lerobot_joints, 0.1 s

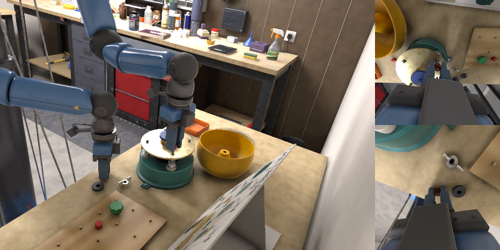R joints -38 8 75 0 -83 0, 392 31 15, 0 0 -100, 62 -78 0, 17. L joints -10 23 77 0 -100 0, 566 128 144, 0 0 -100, -18 -98 0, 17. Torso joints 845. Camera 904 -464 572, -40 79 -47, 85 51 12
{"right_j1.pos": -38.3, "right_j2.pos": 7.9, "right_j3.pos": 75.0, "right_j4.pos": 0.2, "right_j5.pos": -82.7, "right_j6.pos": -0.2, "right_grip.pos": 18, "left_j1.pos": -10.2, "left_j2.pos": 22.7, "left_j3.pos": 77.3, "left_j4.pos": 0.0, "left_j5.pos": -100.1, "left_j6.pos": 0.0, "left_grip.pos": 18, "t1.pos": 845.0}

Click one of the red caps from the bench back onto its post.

{"right_j1.pos": -38.3, "right_j2.pos": 7.9, "right_j3.pos": 74.9, "right_j4.pos": 0.2, "right_j5.pos": -82.7, "right_j6.pos": -0.2, "right_grip.pos": 0, "left_j1.pos": -10.2, "left_j2.pos": 22.8, "left_j3.pos": 76.8, "left_j4.pos": 0.0, "left_j5.pos": -99.7, "left_j6.pos": 0.0, "left_grip.pos": 0, "t1.pos": 845.0}
